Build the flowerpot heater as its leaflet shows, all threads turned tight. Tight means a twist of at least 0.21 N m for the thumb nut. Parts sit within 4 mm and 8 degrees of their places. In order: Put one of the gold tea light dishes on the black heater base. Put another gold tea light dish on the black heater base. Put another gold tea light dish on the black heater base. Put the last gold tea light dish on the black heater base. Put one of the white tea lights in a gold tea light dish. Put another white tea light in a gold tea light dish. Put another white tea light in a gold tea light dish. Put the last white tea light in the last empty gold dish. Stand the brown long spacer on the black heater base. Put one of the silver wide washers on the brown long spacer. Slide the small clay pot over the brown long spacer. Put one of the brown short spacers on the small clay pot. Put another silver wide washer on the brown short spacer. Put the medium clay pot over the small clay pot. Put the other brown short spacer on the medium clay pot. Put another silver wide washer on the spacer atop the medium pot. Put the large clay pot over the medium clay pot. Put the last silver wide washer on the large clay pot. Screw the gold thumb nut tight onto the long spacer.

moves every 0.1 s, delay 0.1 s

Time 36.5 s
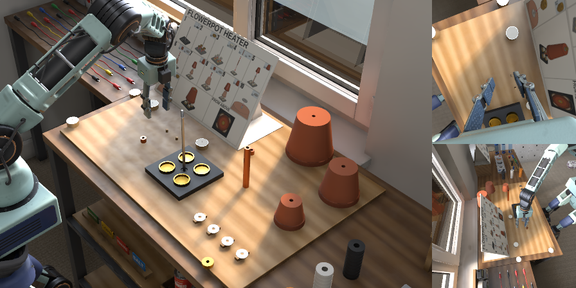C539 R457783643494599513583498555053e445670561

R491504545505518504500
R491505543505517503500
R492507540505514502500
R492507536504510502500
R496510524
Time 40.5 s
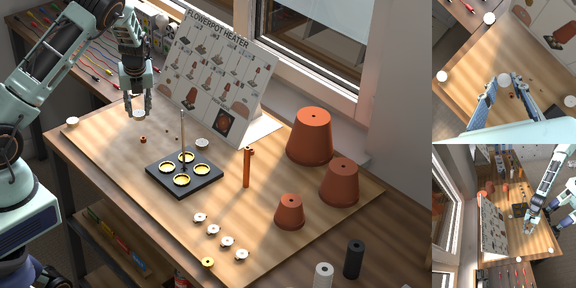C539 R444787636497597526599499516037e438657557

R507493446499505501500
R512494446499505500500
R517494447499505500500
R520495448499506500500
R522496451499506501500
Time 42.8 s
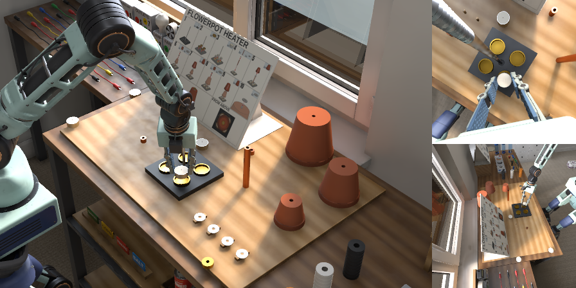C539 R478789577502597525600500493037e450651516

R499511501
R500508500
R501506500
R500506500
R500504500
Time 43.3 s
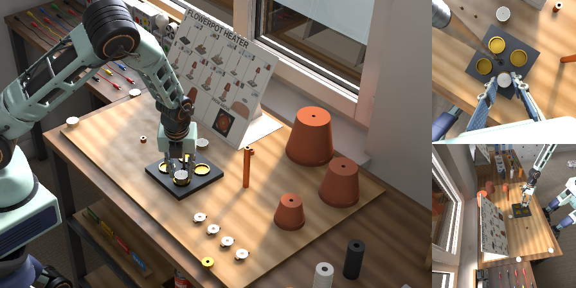C539 R478794578502597525600500493037e452654518

hold
R500500500
hold
hold
R500500500500500500512
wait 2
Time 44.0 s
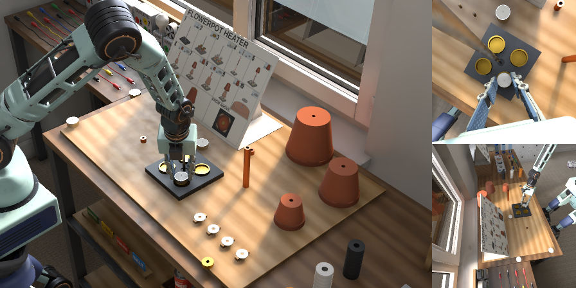C539 R477795578502597525600500493041e452654519

hold
hold
hold
R500488499
R502475499
R511467496
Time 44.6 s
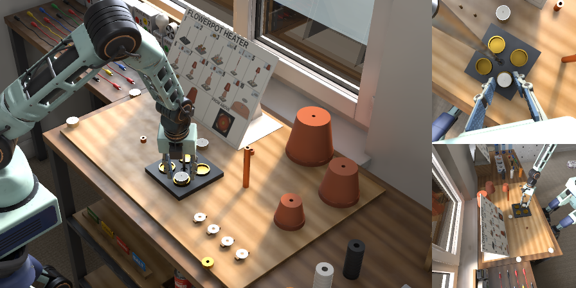C539 R478791578502597525600500493049e450651516

R522465494498502501500e492491479
R535467495496505502500e497496488
R542472502495508502500e503502503
R540483518494509502500
R532495533494509502504
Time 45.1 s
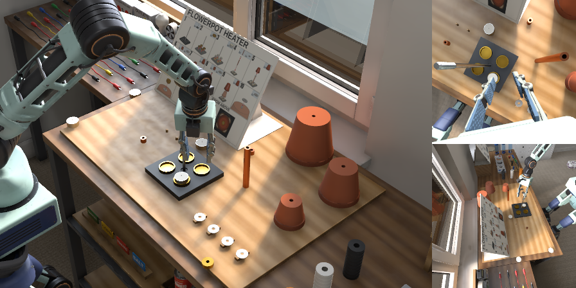C539 R494774577502598519599501484049e449650515

R524504546494510501500
R514511552493510501500
R503514553493509500500
R495515554493509500500
R485513550494509501500
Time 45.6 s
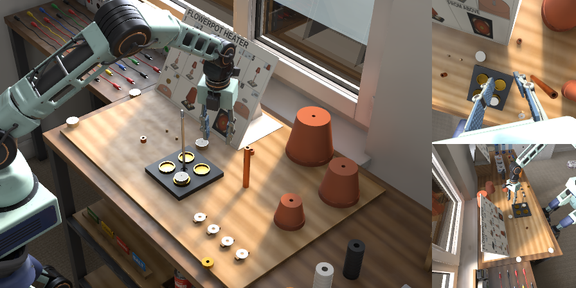C539 R502778602501600506594502467053e454665542

R477511544495509501500
R477512533497506500500
R480514522
R489518510
R495520504e504511504
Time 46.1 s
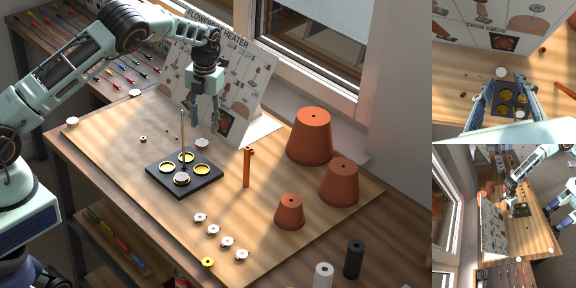C539 R492785621500600499590500457053e451673557

R499514501
R500505500
R500500500
hold
hold
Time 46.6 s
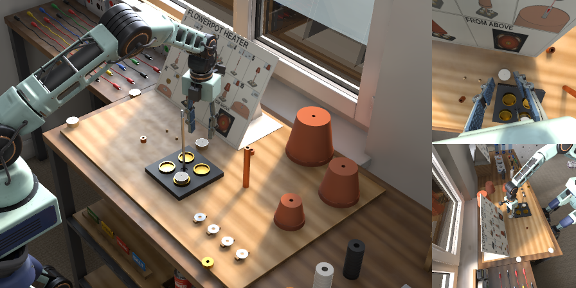C539 R491790621500600500591500458053e452675557

R500507499
R500514499
R500519499
R500518500
R500514500
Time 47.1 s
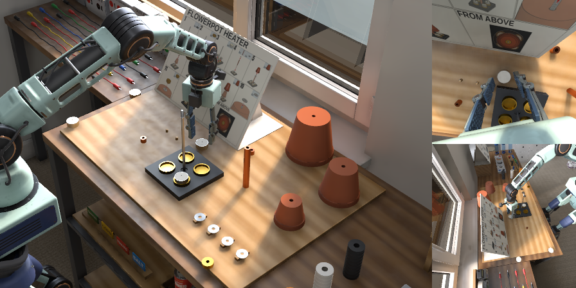C539 R491797621500600500591500458053e453679559

R500508500
hold
R500501500
R500500500500501500481
hold
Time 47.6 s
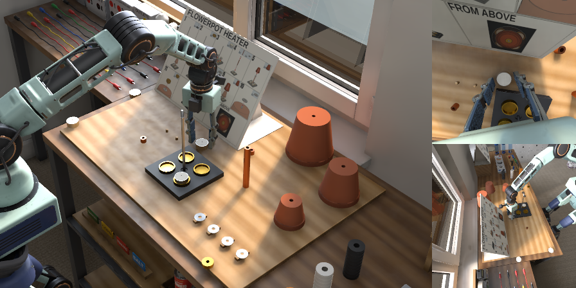C539 R491799621500600500590500457053e453680559

hold
hold
hold
hold
R500500500500500500495
hold
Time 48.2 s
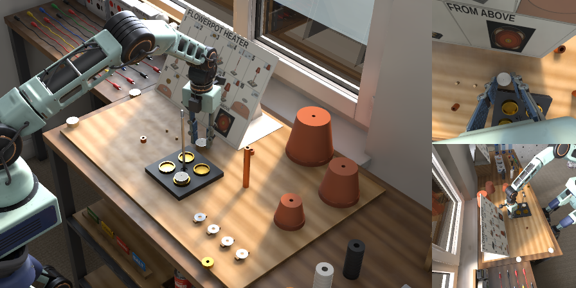C539 R491799621500600500590500457037e453680559

hold
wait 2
R500491500
R499482499
R495481495
R491485490
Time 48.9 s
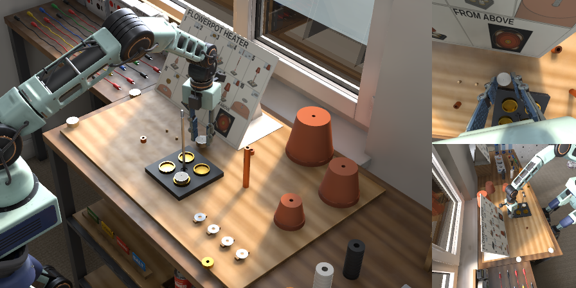C539 R491794621500600500590500457037e452676558

R486484480499501500500
R482482470500502500500
R482484465500502500500
R485489468499502501500
R489496477
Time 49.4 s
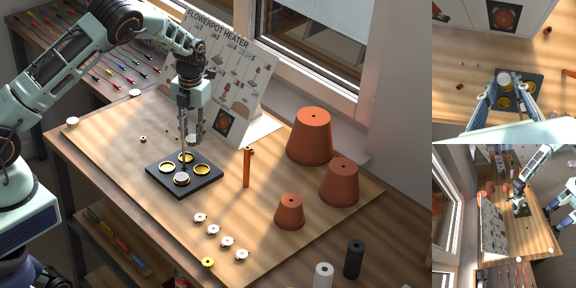C539 R483786607501600500589500455037e447659548

R494502488
R498508495
R499512498e506507500
R500509500
hold
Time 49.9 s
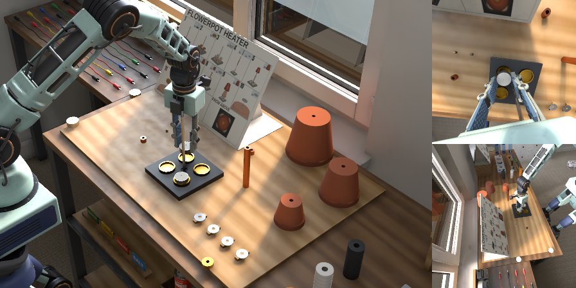C539 R480789602500600499589500454037e448660546

hold
hold
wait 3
R500506500
R500511500
R500511500
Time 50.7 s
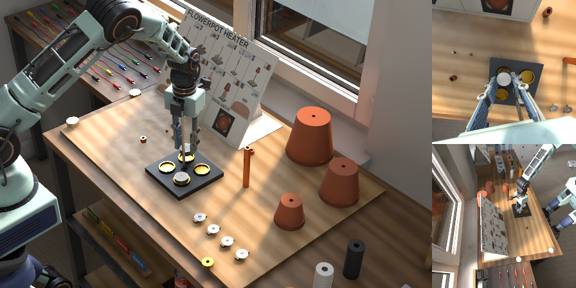C539 R480791602500600499589500454037e449661547

R500508500
R500507500
R500507500
R500504500
hold
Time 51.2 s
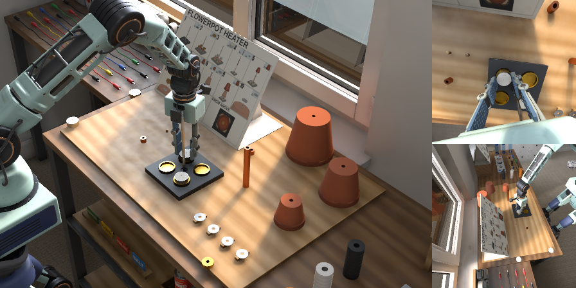C539 R480795602500600499589500454037e450663549

hold
R501500500500500500512
hold
hold
hold
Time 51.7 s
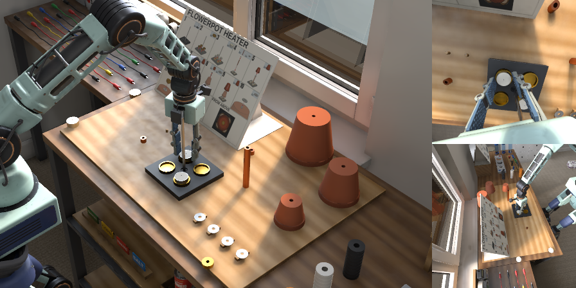C539 R480795602500600499589500454049e450663548

hold
hold
R499490501
R497482504
R492483515501499500500
R485490528502496500500
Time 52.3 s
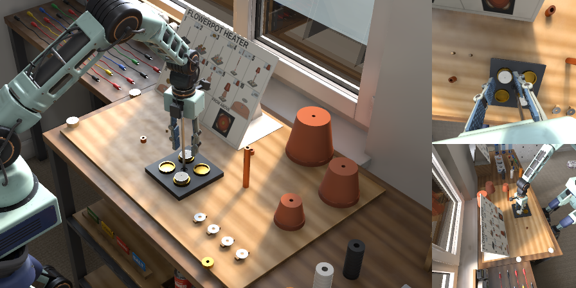C539 R479790605500600500589500454049e448660548

R480493540504491500500
R476493546506487500500
R476493546507484500500
R476494547508483500500
R476496546508483500500
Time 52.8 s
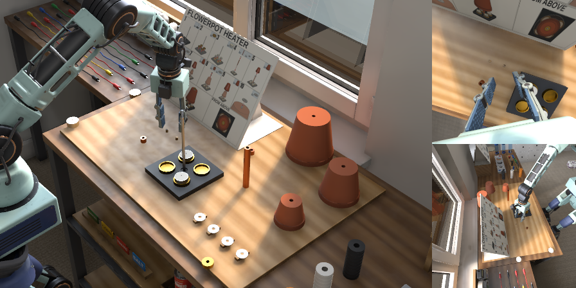C539 R467786629499599511597504478049e445663556

R476497546508483500504
R477498546508483500500
R476499547508483501500e504521513
R476501546508483501500
R477502545509483500500
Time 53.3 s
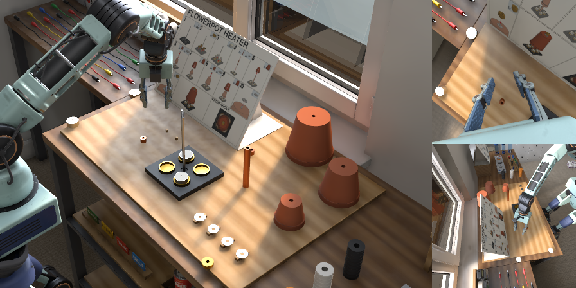C539 R454785654492597523599506511053e446673564

R476504546509483500500
R476505547509483500500
R476507546508483500500
R476507546508484500500
R478507543506488500500
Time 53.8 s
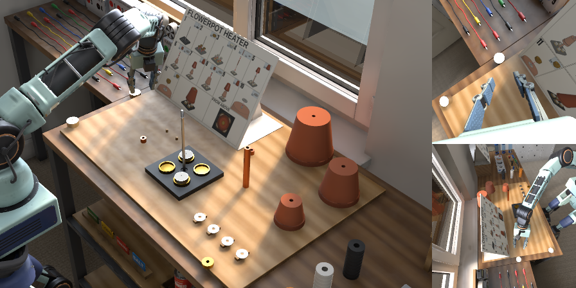C539 R441788679482593532590502543053e442690576

R480507539505492500500
R486510526
R493511514
R499507504
hold
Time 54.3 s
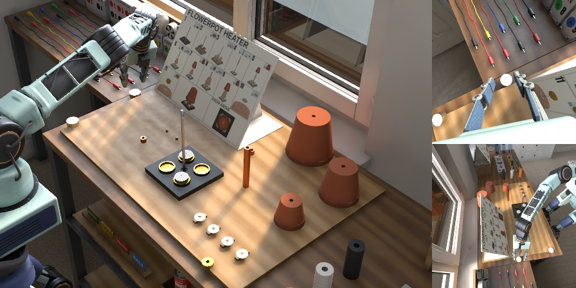C539 R435793692480592535587500549053e435702585

hold
R500500500
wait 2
R500507500
R501515501
R501520501
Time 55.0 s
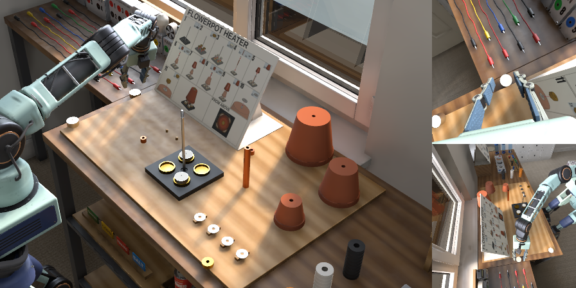C539 R435795692480591535587500549053e435704585

R500518500
R500514500
R501508500
R500504500
hold
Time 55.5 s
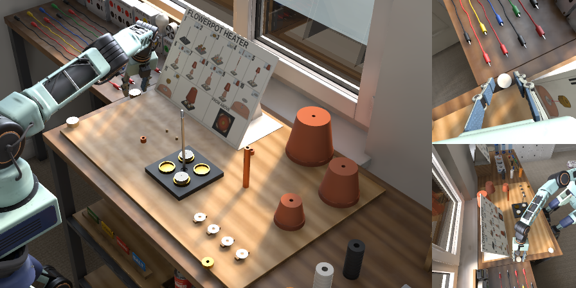C539 R435802692480591535587500549053e434709586

hold
R500500500500500500481
hold
hold
hold
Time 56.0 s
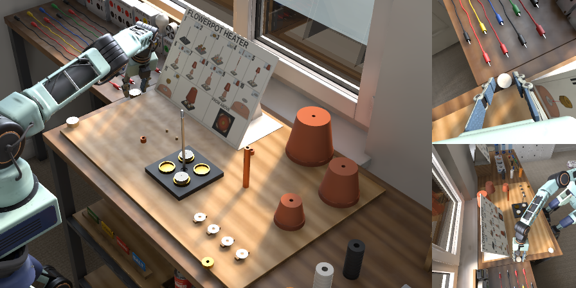C539 R435802692480591535587500549038e434709586

R500500500500500500494
hold
hold
hold
R501490499
R502481496
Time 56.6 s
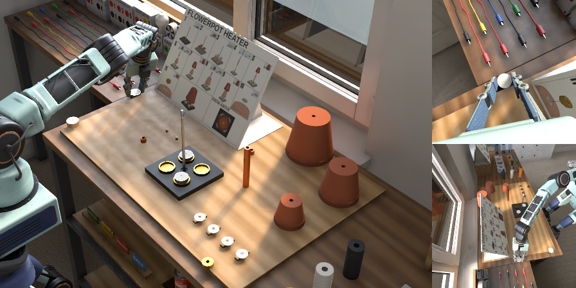C539 R435802692480591535587500549037e434708586

R509480486500499500500
R515486474500498500500e526478479
R522489464500496500500
R527489458500494500500
R529489456499493501500
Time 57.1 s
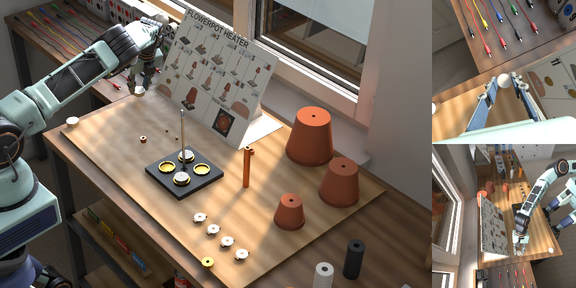C539 R443793679480591535585499552037e447694573

R532490455499493501500
R532491457499493501500
R533491458499492500500
R535493458499492500500
R536493458500493500500e519500467
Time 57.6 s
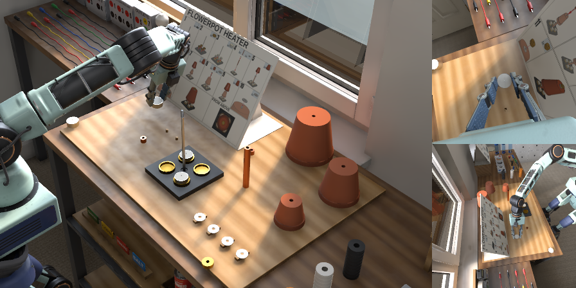C539 R460788655475592531577500564037e460689554

R536494459500493501500e517504468
R536495460500492500500e514504471
R537495459499492500500e512505473
R534496459499493500500
R532497456499494500500
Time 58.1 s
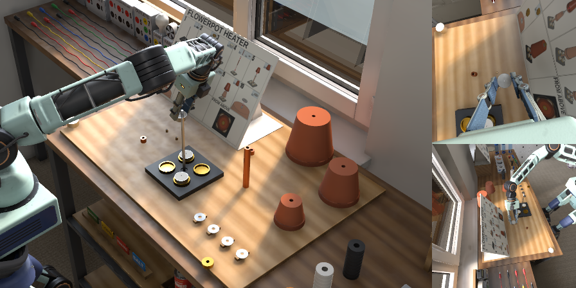C539 R479785633470591527568500574037e467690537

R528498453500495500500
R522498451
R518499449
R511500448
R506502449
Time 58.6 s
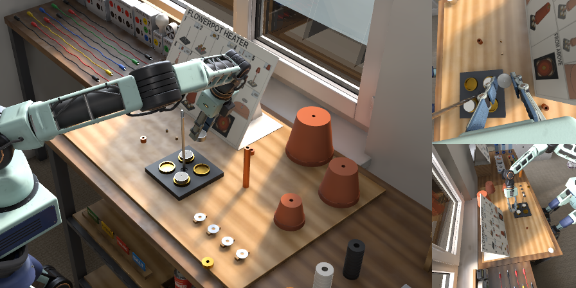C539 R492784606469591526564500577037e470686517

R501504457
R498507468499499501500
R497512482
R499514494e503510496
R500510499
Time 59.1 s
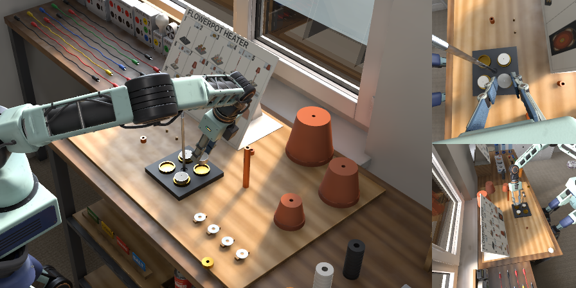C539 R492788589468591525563501578037e470686506

hold
hold
hold
hold
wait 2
R500502501499500497500
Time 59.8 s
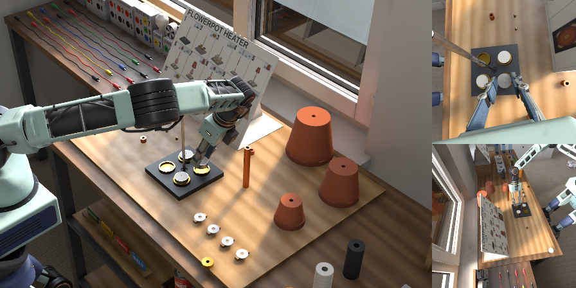C539 R492789588468591525563501578037e470687506

R500504502498500495500
R499507502498500496500
R500509501498500498500
R500510500499500499500
R500509500
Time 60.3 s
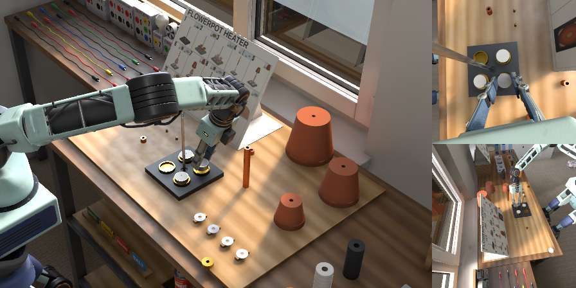C539 R492793589473594522563500578037e470686508

hold
R500502500
hold
hold
R500500500500500500512
hold
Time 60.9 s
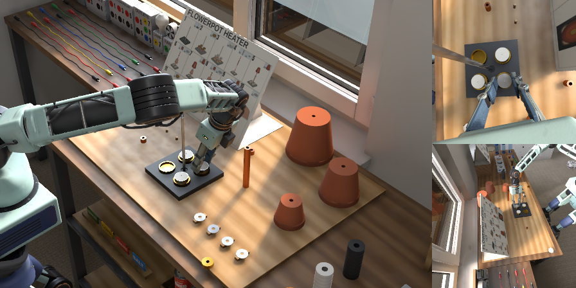C539 R492795589473594522563499578037e470686508

hold
hold
hold
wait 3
R500489500
R501477502
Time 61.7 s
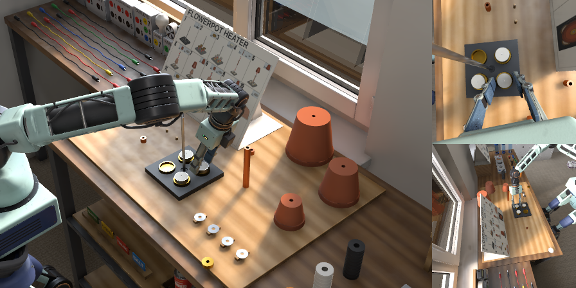C539 R492793589473594522563499578049e470685508

R506468508500501500500
R511465517500502500500
R511467529500505500500
R507470538499509500500
R492479542499512500500
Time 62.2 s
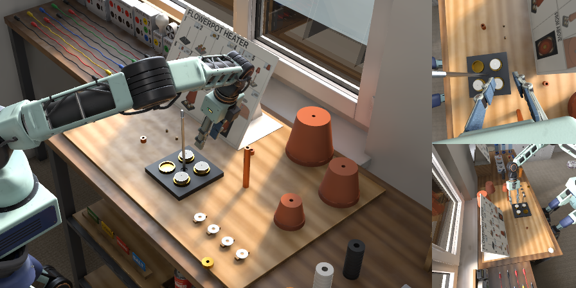C539 R496776601475594524569500572049e468679516

R478486542499515500500
R466491538499517500500e488479518
R459497534499518499500e486477517
R456501529499517499500
R454503526499517500500
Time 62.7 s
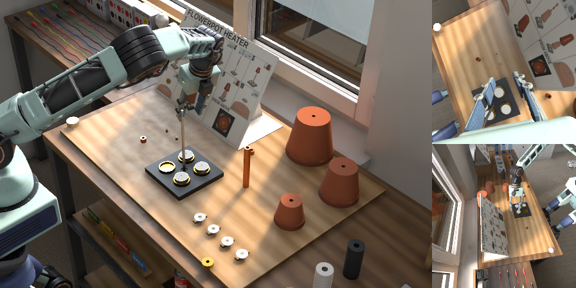C539 R478772621484595528588500548049e460667528

R454504525499517500500
R453505525499517500504
R454505524499517500500
R455504524499517500500
R453504525499517500500
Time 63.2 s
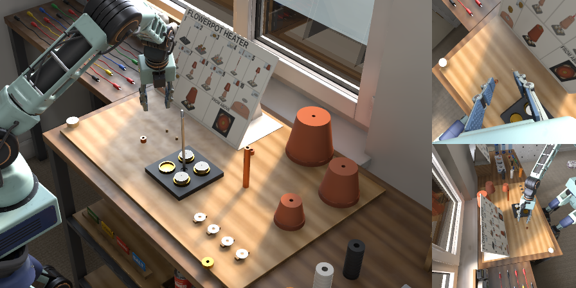C539 R453775634494595529598500518053e445655545

R453504524498517500500
R452505522498517501500
R452505521499517500500
R451505518499517500500
R450505515499517500500
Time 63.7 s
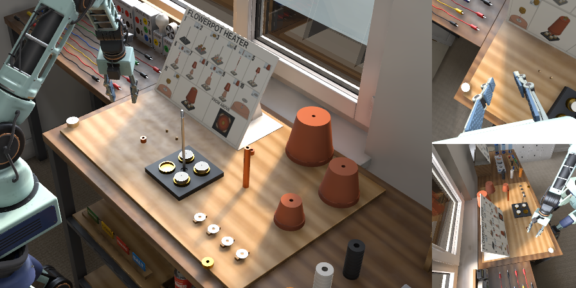C539 R427777646503596527599500486053e422649564

R449506512499517500500e452498524
R448507508498516500500e453500521
R447507503499514500500e454500517
R450508500499511499500e459500512
R457511496500507500500e466503510
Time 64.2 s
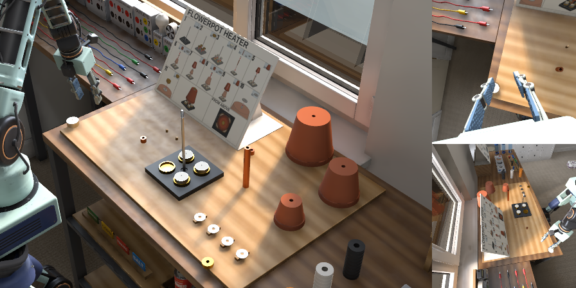C539 R400781650511597523591499459053e397649574

R469515496500503500500
R482519497
R493520499
R499513499
hold
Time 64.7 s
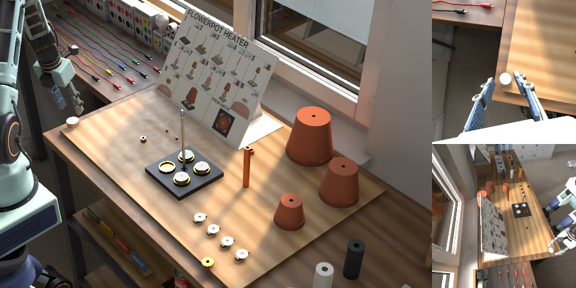C539 R391790649512597523590499457053e389653579

hold
hold
hold
R500508500
R500515499
R500519499
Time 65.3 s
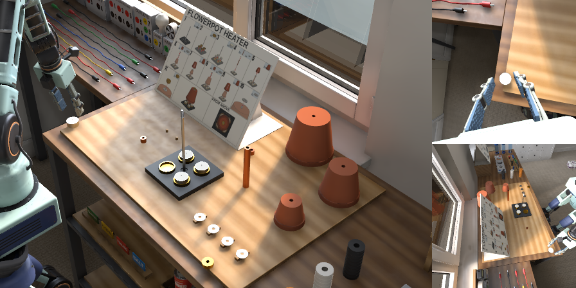C539 R391792648512597523590499457053e388655580

R500518500
R500514500
R500508500
hold
R500501500
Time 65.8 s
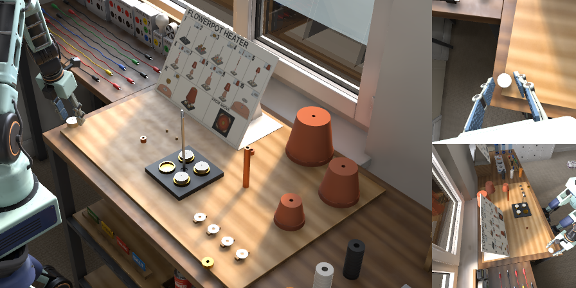C539 R391799648512597523590499457053e386658583

hold
R500500500500500500481
hold
hold
hold
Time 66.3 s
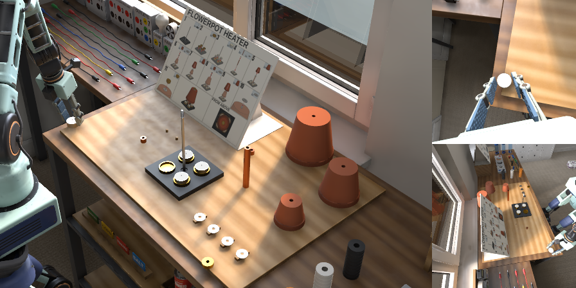C539 R391799648512597523590499457037e386658583

hold
hold
R500500500500500500495
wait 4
R500491500
R503482498
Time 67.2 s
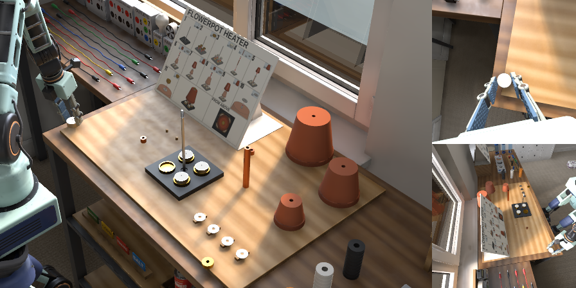C539 R391799648512597523590499457037e387658583

R512481491500501500500
R522486484500504500500
R531489478500509500500
R536488474499513500500
R538489472499516500500
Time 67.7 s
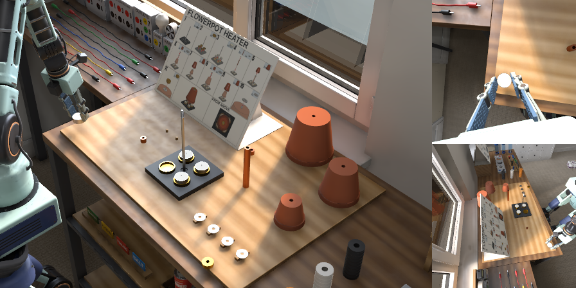C539 R401790640514597522586499449037e391649575

R538490472500518500500
R537491473500518500500
R537492474499518500500
R538494473499518500500
R537495473500517500500
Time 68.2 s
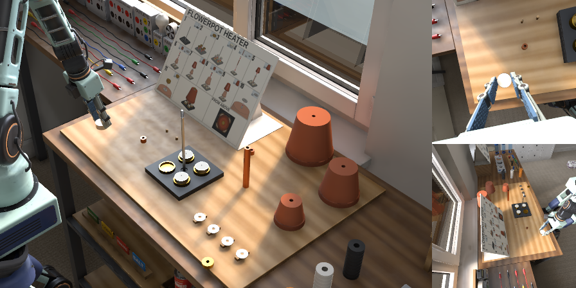C539 R422785625520597516564500424037e396643568

R537496472500518499500e511495490
R536497473500518499500e512496492
R537498474499517500500e511498494
R538499473499517500500e512499495
R537500473500518500500
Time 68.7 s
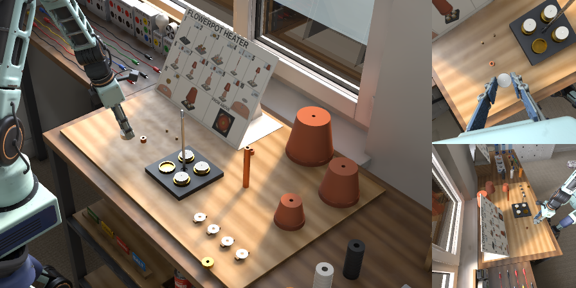C539 R442783610524597509536499407037e403641563

R537501472500518500500
R539502471500517499500
R538503473499514499500
R532504477499509500500
R524507482500504500500
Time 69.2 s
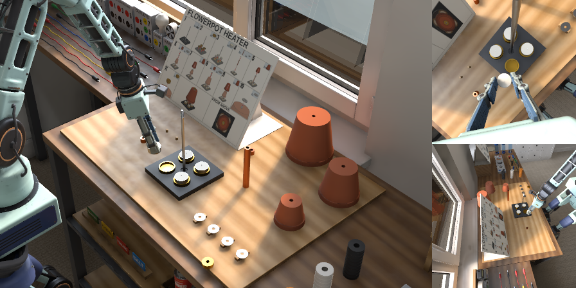C539 R462784595526597501507499400037e412643561

R514510490
R505513496
R501509500
hold
hold
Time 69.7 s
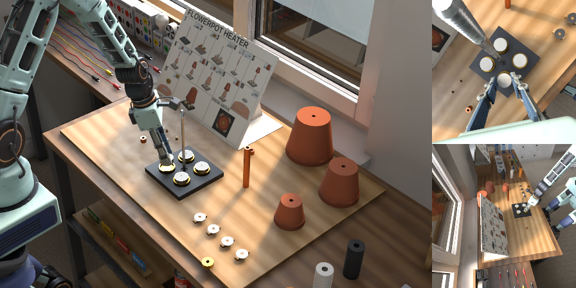C539 R467789591526597500505499400037e415645563

R500500500500501500500
hold
R500500500500500500500
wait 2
R499506500
R499512500
